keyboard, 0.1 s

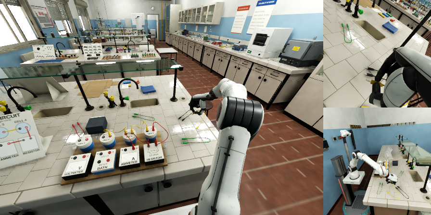R 247 563 709, -15 98 -12, -53 2 84, 0, tips 25 50 154, 26 76 156, 9 64 90, -14 61 79, -31 59 72. Base. Camera 1599, 0 59 81, 100 0 0

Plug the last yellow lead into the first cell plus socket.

> a1 r30 i2 q1 l2 index 0 -2 -1
